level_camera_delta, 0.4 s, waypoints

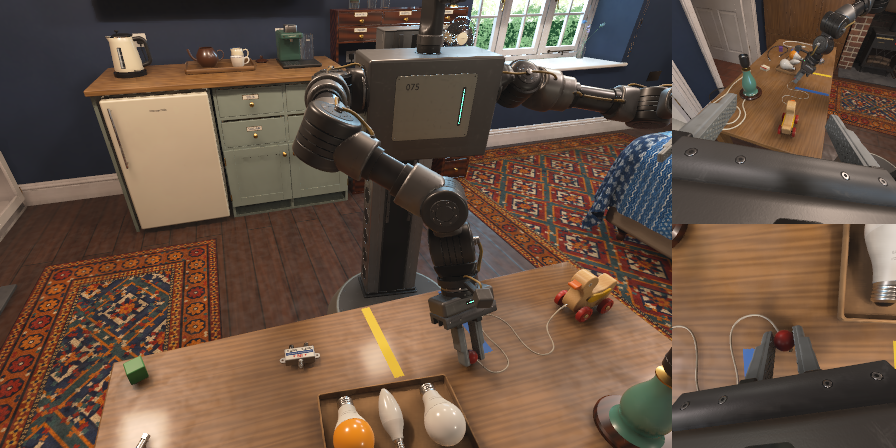R 242 577 455, 20 88 -44, -91 0 -42, 23. L 704 299 687, -78 31 -54, -51 19 84, 110. Camera 1378, 0 54 84, 100 1 0

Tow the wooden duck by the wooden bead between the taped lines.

R528370594502479501491 L500500500
